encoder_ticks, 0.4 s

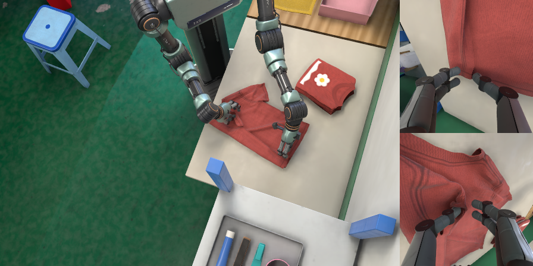R joints 2 -8 102 23 -107 -118, 407 -81 38, -8 49 -87, -55 70 45, 19, tips 0 -19 146, 12 18 147, -12 18 147. L joints 36 -14 53 7 -65 -56, 677 32 43, 36 -33 -87, -40 79 -47, 22, tips 0 20 146, 12 -19 147, -12 -19 147. Torso joints 745. Base. Camera 1005 -244 1695, -33 -1 -94, 42 89 -16
2069,1955,3205,2304,829,706,19,0,-19,146,12,18,147,-12,18,147,2459,1892,2648,2124,1304,1406,22,0,20,146,12,-19,147,-12,-19,147,745,0,0,2048

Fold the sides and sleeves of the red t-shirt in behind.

2050,1954,3206,2360,858,689,19,0,-18,146,12,18,147,-12,17,147,2440,1895,2721,2124,1249,1407,24,0,21,146,12,-20,147,-12,-20,147,745,0,0,2048
